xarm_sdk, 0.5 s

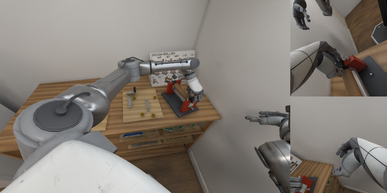R 587 -187 308, 50 50 -70, 70 -71 -1, 50, tips 13 18 134, 25 84 135, 6 84 136, -11 84 132. L 693 72 155, 19 -13 -97, 49 87 -2, 27, tips 15 -29 134, 25 -72 136, 7 -74 136, -11 -67 131. Base. Head 36 47. Camera 120 46 688, 55 40 -73, 59 -81 0
right.set_servo_cartesian([587.0, -187.3, 307.6, -179.3, -45.2, 44.3])
right.set_gripper_position(407)
right.move_thumb(13.2, 17.9, 133.8)
right.move_index(25.1, 83.7, 135.5)
right.move_middle(6.4, 83.9, 135.6)
right.move_ring(-11.1, 84.4, 131.6)
left.set_servo_cartesian([693.1, 72.2, 154.8, -178.6, 13.2, 150.9])
left.set_gripper_position(224)
left.move_thumb(15.1, -29.5, 133.8)
left.move_index(25.0, -72.4, 136.0)
left.move_middle(6.6, -73.6, 135.8)
left.move_ring(-11.3, -66.9, 131.4)
base.move(0.0, 0.0, 0.0)
head.move(36.1, 46.9)

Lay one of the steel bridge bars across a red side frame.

right.set_servo_cartesian([587.6, -187.3, 307.4, -179.4, -45.2, 44.3])
right.set_gripper_position(406)
right.move_thumb(13.4, 17.8, 133.8)
right.move_index(25.3, 83.2, 135.5)
right.move_middle(6.4, 84.0, 135.6)
right.move_ring(-11.2, 84.3, 131.6)
left.set_servo_cartesian([692.6, 72.7, 192.6, -178.4, 13.1, 150.9])
left.set_gripper_position(316)
left.move_thumb(14.2, -23.3, 133.8)
left.move_index(25.0, -78.5, 135.3)
left.move_middle(6.6, -78.0, 134.8)
left.move_ring(-11.3, -77.5, 131.4)
head.move(36.0, 46.9)
